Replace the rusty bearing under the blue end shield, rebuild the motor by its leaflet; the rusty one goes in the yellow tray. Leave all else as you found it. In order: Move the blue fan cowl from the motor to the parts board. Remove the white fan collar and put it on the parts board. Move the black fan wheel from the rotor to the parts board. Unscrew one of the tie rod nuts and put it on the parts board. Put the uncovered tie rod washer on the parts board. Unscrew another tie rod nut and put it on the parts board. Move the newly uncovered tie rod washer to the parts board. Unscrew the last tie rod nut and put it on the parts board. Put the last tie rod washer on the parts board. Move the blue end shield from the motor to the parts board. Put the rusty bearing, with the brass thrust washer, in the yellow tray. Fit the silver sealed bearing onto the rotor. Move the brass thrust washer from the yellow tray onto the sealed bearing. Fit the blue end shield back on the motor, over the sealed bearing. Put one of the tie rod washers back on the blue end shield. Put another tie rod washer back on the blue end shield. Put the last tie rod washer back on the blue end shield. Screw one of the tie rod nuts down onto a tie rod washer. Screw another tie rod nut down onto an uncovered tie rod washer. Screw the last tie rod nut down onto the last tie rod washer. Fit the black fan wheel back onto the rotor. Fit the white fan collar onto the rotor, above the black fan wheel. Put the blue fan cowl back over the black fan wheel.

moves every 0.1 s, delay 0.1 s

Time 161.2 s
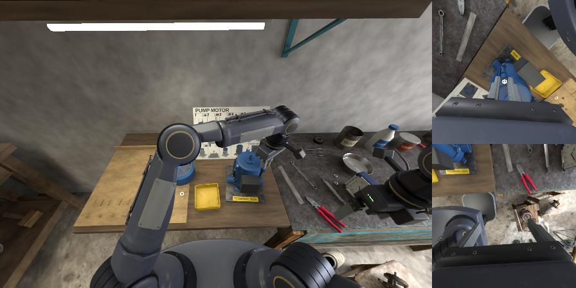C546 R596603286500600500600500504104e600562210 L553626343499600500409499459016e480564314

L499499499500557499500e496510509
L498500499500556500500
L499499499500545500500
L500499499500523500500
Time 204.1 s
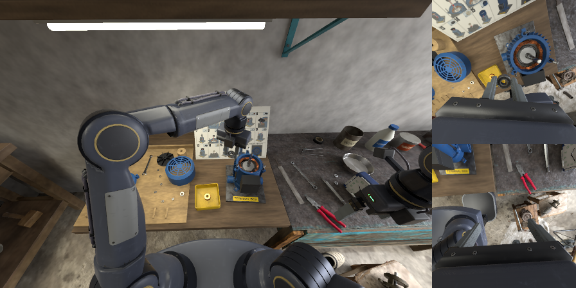C546 R596602286500600500600500504104e600562210 L522614349500600500588500452031e462545300

L546494505501508500500
L538501504500507500500
L523508503
L509511501500502499500e506508507
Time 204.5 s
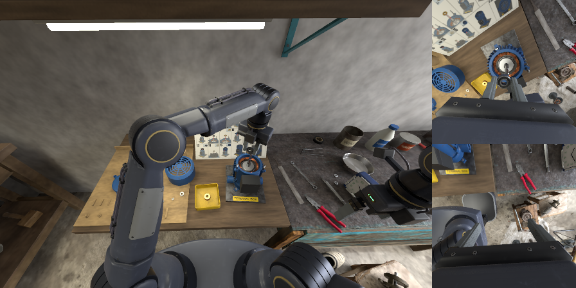C546 R596602286500600500600500504104e600562210 L538614351500600499583500444031e475552305

L501508499
hold
L499499499
hold
hold
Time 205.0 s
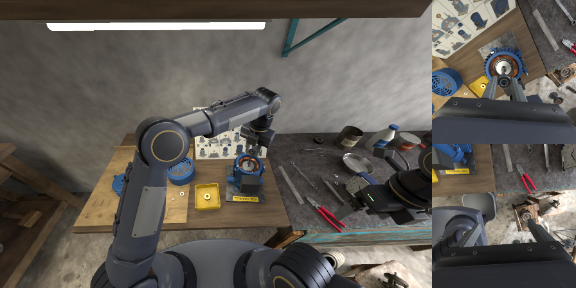C546 R596602286500600500600500504104e600562210 L539616351500600500582500443031e475553306

L499502499
L499504499
L498505499
L498504499
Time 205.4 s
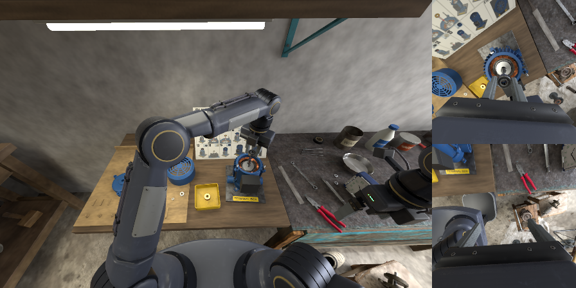C546 R596602286500600500600500504104e600562210 L539618351500600500582500443031e475553306

hold
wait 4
L499499498
hold
hold
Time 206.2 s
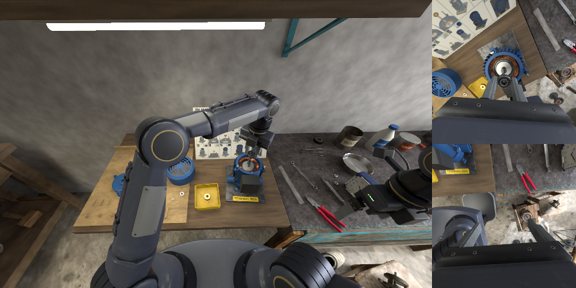C546 R596602286500600500600500504104e600562210 L539618351500600500582500443031e474553306

hold
L499507499
L499516499
L498521499
L499520499
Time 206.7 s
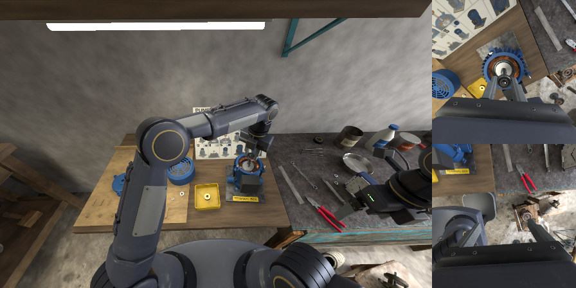C546 R596602286500600500600500504104e600562210 L539624351500600500582500443031e474554307

L499520499501500500500
L499520499
L499515499
L499510499
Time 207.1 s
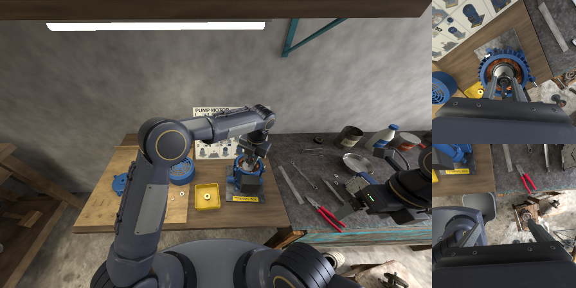C546 R596602286500600500600500504104e600562210 L539632351500600500582500443031e475555308

L499505499
hold
hold
L499501499500500500511
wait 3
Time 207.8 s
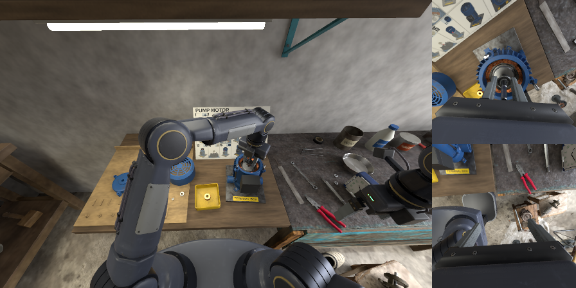C546 R596602286500600500600500504104e600562210 L539633351500600501582500443031e475555309

hold
hold
L499493499
L499483499
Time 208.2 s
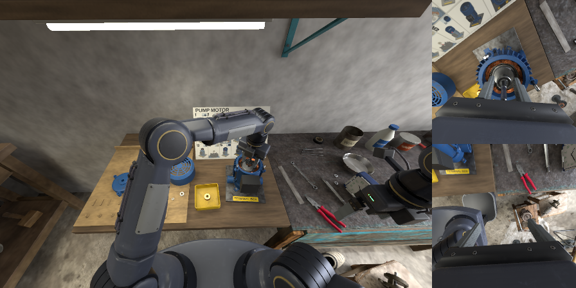C546 R596602286500600500600500504104e600562210 L539633351500600500582500443042e475555308

L499470499
L499458499
L492457495500499500500
L479467490500498500500
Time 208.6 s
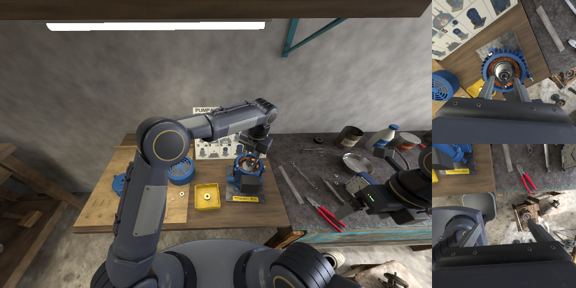C546 R596602286500600500600500504104e600562210 L539620351500600501582500443042e474552305

L465480484500497500500
L456492481500496500500
L452502478499495500500
L452512478499494500500
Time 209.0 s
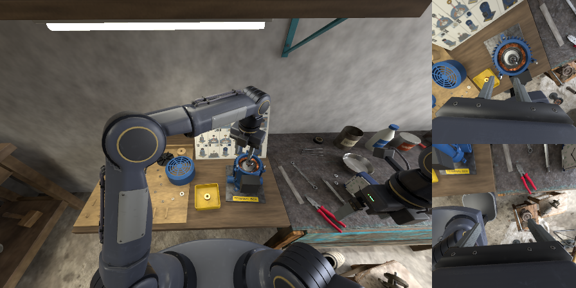C546 R596602286500600500600500504104e600562210 L524613345500600501585500447042e459543297

L457522480500493500500
L464532484500494501500
L470541487500494501500
L476547490500495500500e489502504
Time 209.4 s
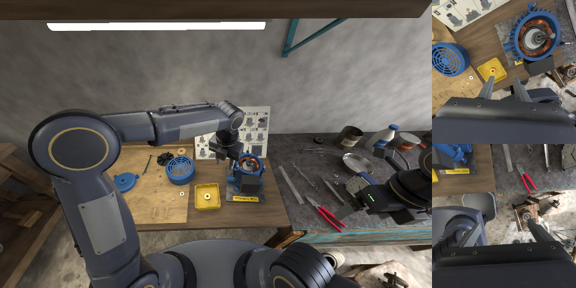C546 R596602286500600500600500504104e600562210 L508624337500600501589500455042e449539292

L479548491500495500500
L480548491500495500500
L480548491500495500500
L481548491500495500500
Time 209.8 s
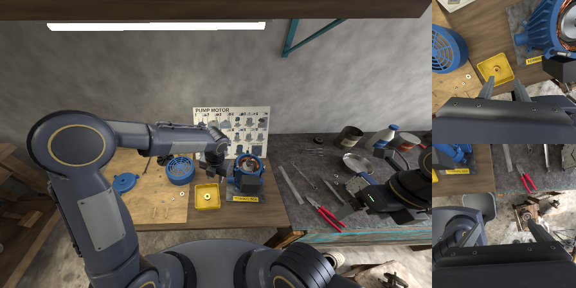C546 R596603286500600500600500504104e600562210 L499644333500600500593500462042e448542296

L481546491500495500500
L484541492500495500500
L488532495
L493524497
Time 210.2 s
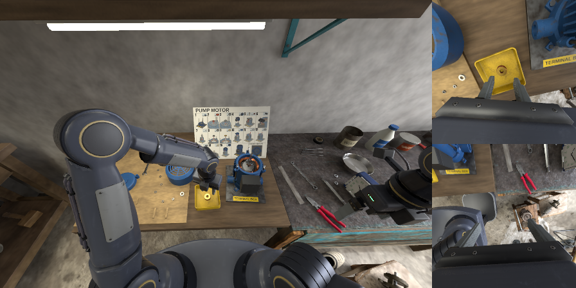C546 R596603286500600500600500504104e600562210 L493663330499600500595501469042e451545302

L497514499
hold
hold
L500499499
